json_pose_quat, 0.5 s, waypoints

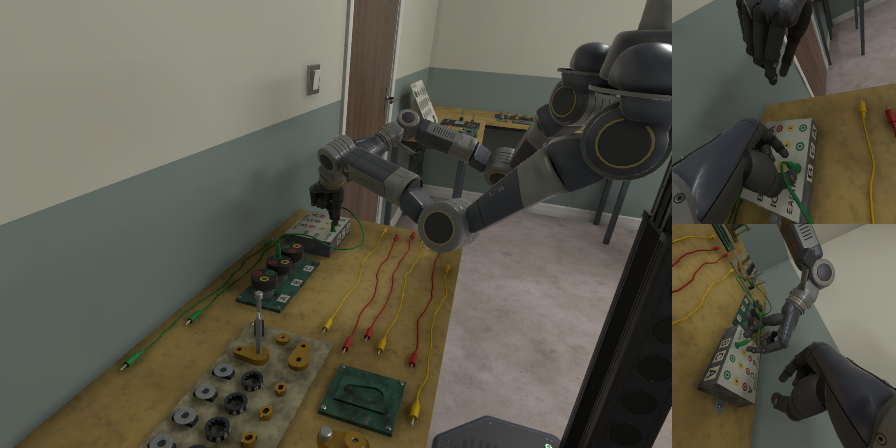R 611 -218 957, 57 19 -80, 14 94 32, 8, tips 15 31 124, 16 63 125, 6 43 74, -10 41 66, -21 39 60. L 604 -93 883, -7 -7 -100, -57 82 -2, 10, tips 15 -29 124, 15 -64 125, 7 -44 73, -10 -41 63, -21 -39 59. Base. Camera 268 914 1333, 28 -87 -40, -94 -33 6
{"right": {"position": [0.611, -0.218, 0.957], "rotation": [0.283, 0.116, 0.942, 0.138], "gripper": 0.008, "thumb": [0.015, 0.031, 0.124], "index": [0.016, 0.063, 0.125], "middle": [0.006, 0.043, 0.074], "ring": [-0.010, 0.041, 0.066], "little": [-0.021, 0.039, 0.060]}, "left": {"position": [0.604, -0.093, 0.883], "rotation": [0.043, 0.301, -0.952, 0.023], "gripper": 0.010, "thumb": [0.015, -0.029, 0.124], "index": [0.015, -0.064, 0.125], "middle": [0.007, -0.044, 0.073], "ring": [-0.010, -0.041, 0.063], "little": [-0.021, -0.039, 0.059]}, "base": [0.000, 0.000, 0.000]}

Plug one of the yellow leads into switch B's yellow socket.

{"right": {"position": [0.600, -0.207, 0.965], "gripper": 0.007, "index": [0.016, 0.063, 0.126], "ring": [-0.010, 0.041, 0.065]}, "left": {"position": [0.616, -0.074, 0.927], "rotation": [0.043, 0.311, -0.949, 0.022], "gripper": 0.009, "thumb": [0.016, -0.029, 0.125], "middle": [0.007, -0.044, 0.074], "ring": [-0.010, -0.041, 0.066], "little": [-0.021, -0.039, 0.060]}}
